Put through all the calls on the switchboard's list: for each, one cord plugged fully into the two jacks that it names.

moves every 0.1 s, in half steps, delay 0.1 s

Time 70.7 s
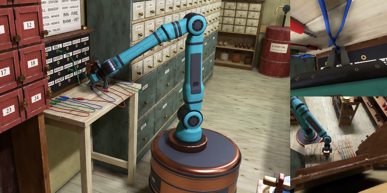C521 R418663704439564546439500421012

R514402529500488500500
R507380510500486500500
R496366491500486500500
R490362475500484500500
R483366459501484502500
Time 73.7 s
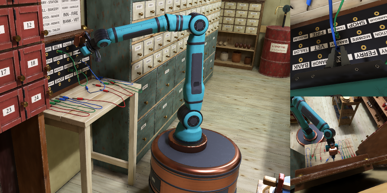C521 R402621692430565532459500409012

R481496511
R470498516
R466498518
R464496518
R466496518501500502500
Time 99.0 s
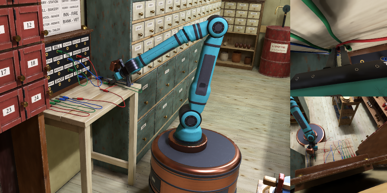C521 R450669734440564548437500422013

R506450485500498500500
R496416473500496500500
R480392462500494500500
R461380454500490500500
R448374449500488500500
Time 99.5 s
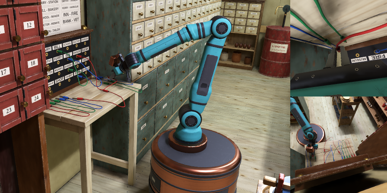C521 R449657730440564547439500421013

R442374446500488500500
R441374447498488501500
R440374447498488501500
R441372446499488503500
R437374441501486502500
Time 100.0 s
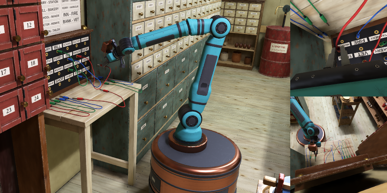C521 R436631719436565541446500416013

R434382435501488502500
R428400422500488500500
R422416409500488500500
R419432399500486500500
R416442396501486502500
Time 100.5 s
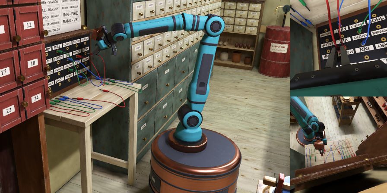C521 R422612704433565536453501412013

R418452406499488503500
R422460423499490503500
R430470452
R443480478
R461488496
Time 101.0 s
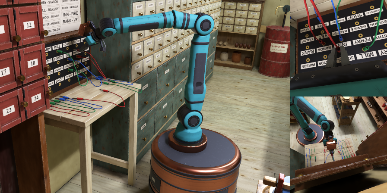C521 R408605691430564532458500409013

R478494504
R491496504
hold
hold
hold
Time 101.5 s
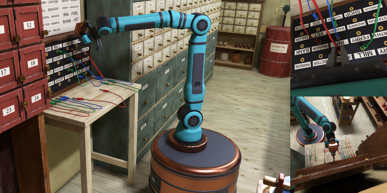C521 R404605691430564532458500409013

R492496506
R481496511
R470498516
R466498518
R465496520
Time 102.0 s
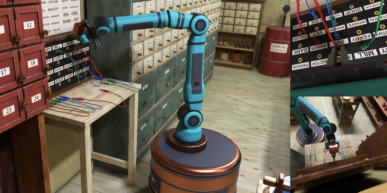C521 R400605692430564532458500409013

R465496520
R464496518500500500500
R466496518
R472498515
R477500513
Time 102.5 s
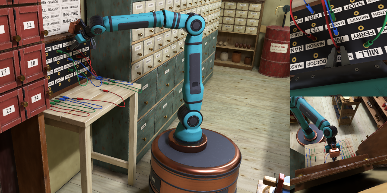C521 R395604695431565532458500409013

R486498508
hold
hold
hold
hold
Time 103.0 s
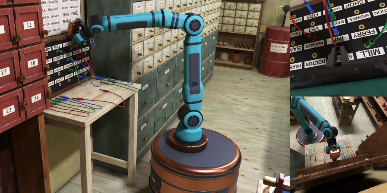C521 R393604696431565532458500409013

hold
hold
R497498503
R503498501502500504514
hold
hold
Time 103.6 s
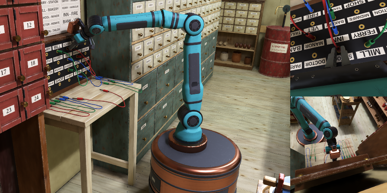C521 R393605696431565532458500409024

R506496499
R512494497
R526492490
R546488481
R565472470
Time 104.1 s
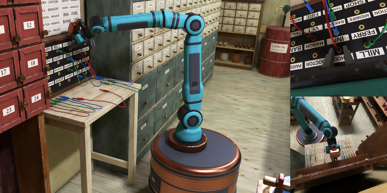C521 R395604695430564532458500409027

R573460462500498500483
R555460446
R530470427500498500492
R503486400
R486496377
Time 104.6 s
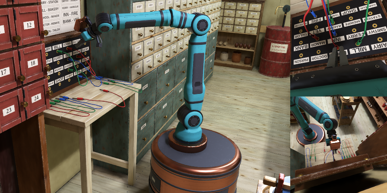C521 R405599685430564532459500409007

R481506364
R479518360
R484546371498498501500
R492576390
R500604408
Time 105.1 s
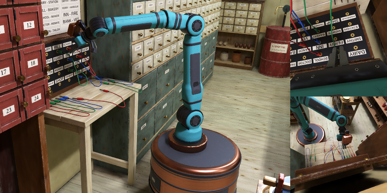C521 R401603660430564532459500409007

R508622424500496500500
R516634443
R524640459
R529642472
R532644478497498499500
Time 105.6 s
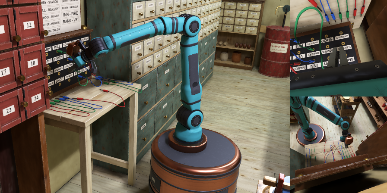C521 R402627647429564531461500408007

R533644481
R534642483
R536632493500498500500
R542616508
R550584536
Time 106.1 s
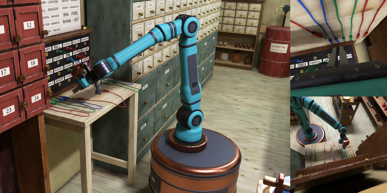C521 R408655644429564529462500408007

R558550561499498498500
R554522569
R547506563
R531502544
R519498527
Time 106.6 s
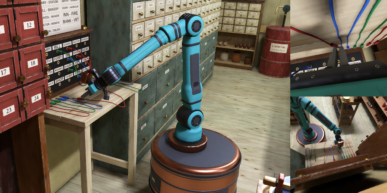C521 R418664654429564528463500407007

hold
hold
R503496503
hold
hold
R490502506501498502516
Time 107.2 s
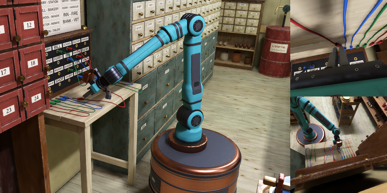C521 R419664656429565529463500407007

R477510512501498502522
R465518516
R464522517
R469520514
R477516513
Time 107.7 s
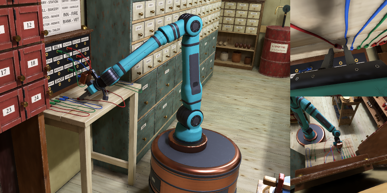C521 R414667658429564528463500407029

R485512510
R491508506
hold
hold
hold
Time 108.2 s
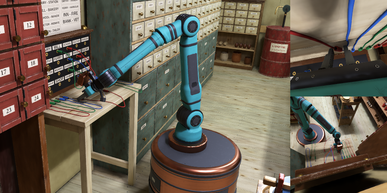C521 R411669660429564528463500407029

R501498502500498500471
hold
hold
R503498501
hold
hold
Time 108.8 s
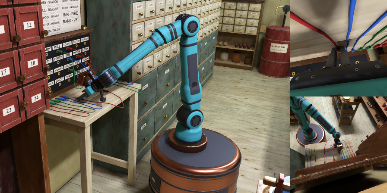C521 R411669660428564528464500407013

R506476493
R504458481502502499500
R489452461507502497500
R468460444513504495500
R447462435521504492500
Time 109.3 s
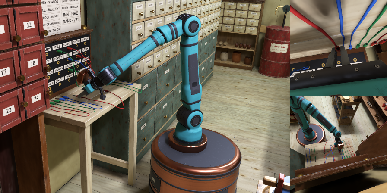C521 R411664656429564529464502407013

R437450439524504490500
R443422460526504490500
R453396487526504489500
R463382511526504489500
R474384531524504490500
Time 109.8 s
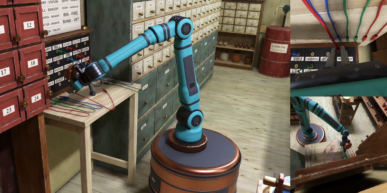C521 R399650648435563543462521410013

R490410559522504491500
R504438585520504491500
R506466604517502495500
R497482608514502496500
R484492586510502498500
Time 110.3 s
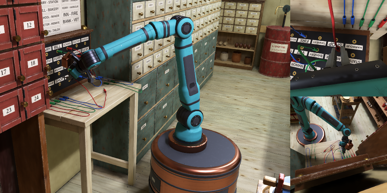C521 R397638663439560552462535414013

R473496562
R474496534
R481496517502500499500
hold
hold
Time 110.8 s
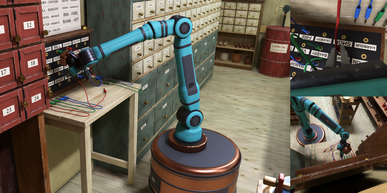C521 R393638671440560554461537416013

hold
R501498502
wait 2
R492496506
R481496511
R470496516
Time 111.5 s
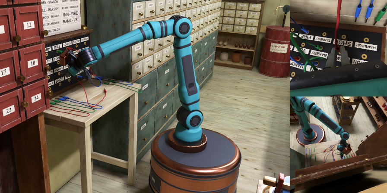C521 R392638672440560554462538416013

R464498518
R464496518
R464496518
R464496518
R464496518
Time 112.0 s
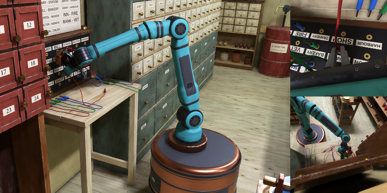C521 R385638675441560554462538416013

R470496516
R471498513
R475498512
hold
hold
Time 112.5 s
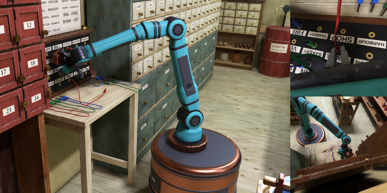C521 R382638676442561554461538416013

hold
R495498504
R501498502500498504514
hold
hold
hold
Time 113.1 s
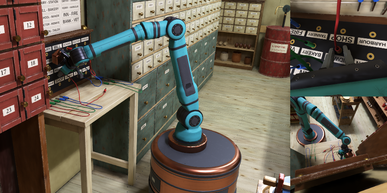C521 R381638677441560554461537416027

R510492498
R526492490
R546486481
R569474468
R579462457
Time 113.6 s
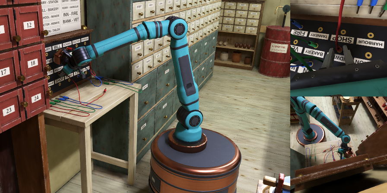C521 R385637674440559554461537416027

R565460440
R545466420
R527480400500502500500
R526490387498506501500
R550494393495514504500
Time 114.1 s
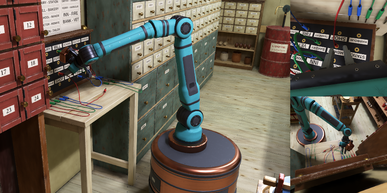C521 R395631661440559554461537416027

R583496408492520506500
R611496426489524510500
R630496438488526511500
R637500450488530511500
R641504462488532512500
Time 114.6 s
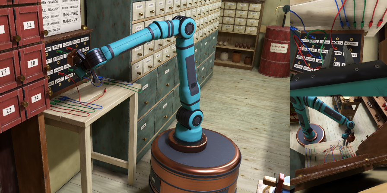C521 R412631644444559558448530420027

R638516494487534513500
R631526530487534512500
R615536569486534511500
R598544598488532511500
R585548613489530511500
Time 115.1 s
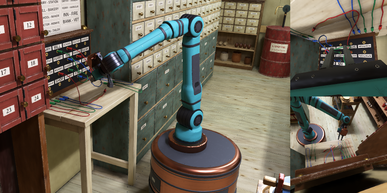C521 R437635646453560564430519431027

R577550620489528509500
R573550623489528509500
R571554622490526510500
R555562622490528510500
R535570617490528510500
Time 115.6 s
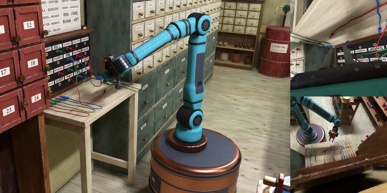C521 R452647671461562568416508446027

R501578601490526508500
R473578584490522508500
R459568557494516506500
R459552540495510504500
R472534522498506504500
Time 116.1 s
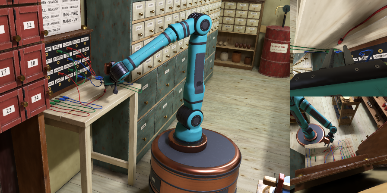C521 R449660686468564570410501457027

R483518512
R493506506
hold
hold
hold
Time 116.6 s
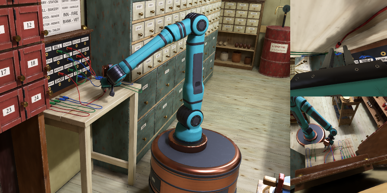C521 R446664688468564570409500459027

hold
R496504514500500500504
R493512525500500500506
R488518536
R488522536
R490520533
R492518527
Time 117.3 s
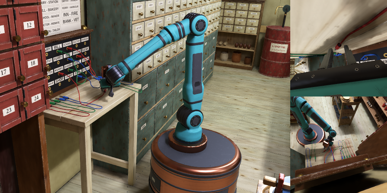C521 R444666692468564570409500459033

R495512520
R497506512
R499502506
hold
hold
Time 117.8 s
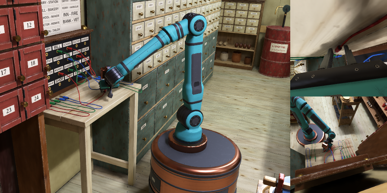C521 R443669696468564570409500459033

R502498501500500500467
hold
hold
hold
hold
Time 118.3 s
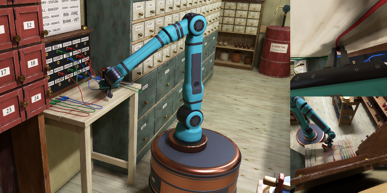C521 R443669696468564570409500459013

hold
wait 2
R507474494500496500500
R515446487500492500500
R529410480500480500500
R541386479500468500500
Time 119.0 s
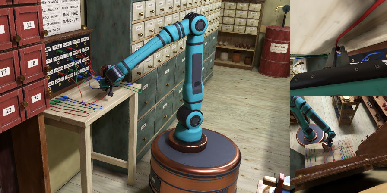C521 R444665695467564569410500457013

R550372480500456500500
R555364483499450502500
R548358488499446502500
R535354496499446502500
R512352508500448500500
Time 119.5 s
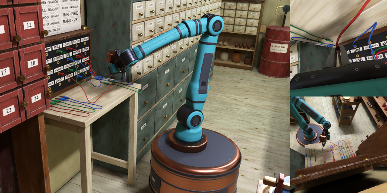C521 R452641691448564557426500432013

R490352516500450500500
R466358528500456500500
R446366534501460502500
R421386544501468502500
R400410551501474502500
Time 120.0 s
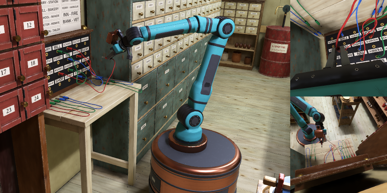C521 R448614695434565538450500413013

R381442558
R370468563
R371484560
R381494557
R404496546
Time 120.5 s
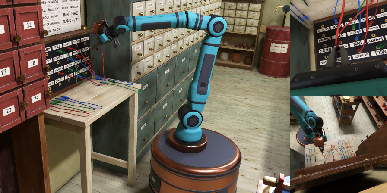C521 R425605706431565532458500409013

R428498535501500502500
R455496523
R475496513
R490496507
hold
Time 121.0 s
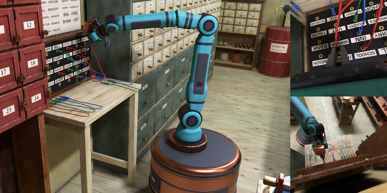C521 R412604712431565532458500409013

hold
hold
R492498506
R481498511
R470498516
R465498516
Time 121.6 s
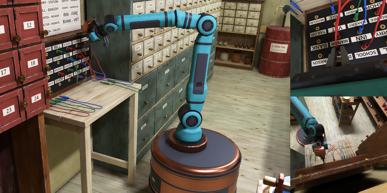C521 R411604713431565532458500409013

R464496517
R465496516
R465498516
R467498515
R474498514
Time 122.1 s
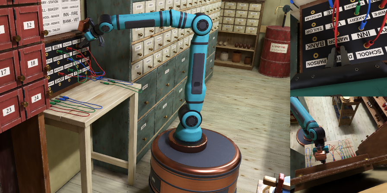C521 R403604716431565532458500409013

R477498513
hold
hold
hold
R495498502
R501498502502500504514
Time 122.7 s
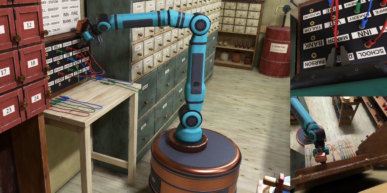C521 R402605717431566531458500409013

R503498501
hold
hold
R509494496
R524494489
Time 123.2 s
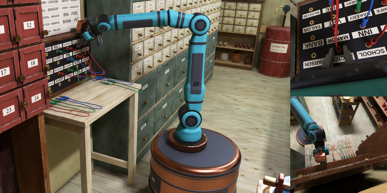C521 R402604717431565532458500409027

R546488481
R571474472
R584460473
R588464491
R587484513
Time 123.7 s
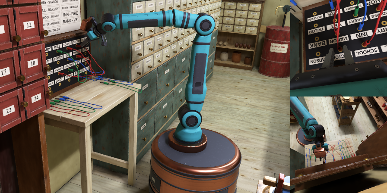C521 R410602713430564532458500409027

R579520534
R571554545500498500500
R565590545
R561614543
R559628533
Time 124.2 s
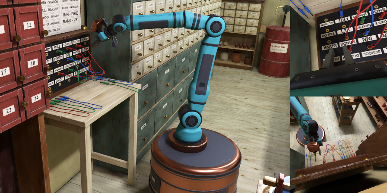C521 R424606718430564531459500409027

R558634527
R557636520
R558638518
R558638518500498500500
R559636515
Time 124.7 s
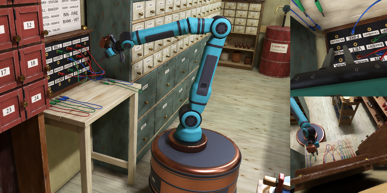C521 R435632724430564531459500409027

R557632516
R552622514
R542602512
R534578507
R522550506
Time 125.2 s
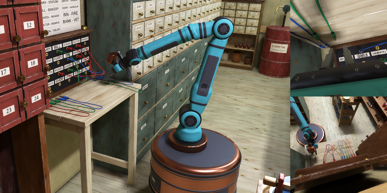C521 R446658727429564531460500408027

R514528503
R507512501
hold
hold
hold
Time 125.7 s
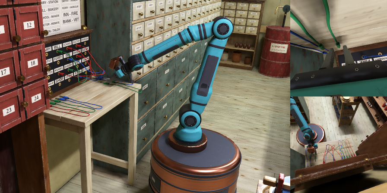C521 R448664728430564531460500408027

R490504507
R478512514498502501500
R469518518498504501500
R466522517
R472520515500502500500
R478518510
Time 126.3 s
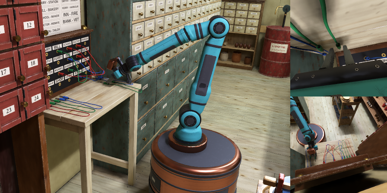C521 R443667730430564531459499409027

R486512508
R491508504
hold
hold
hold
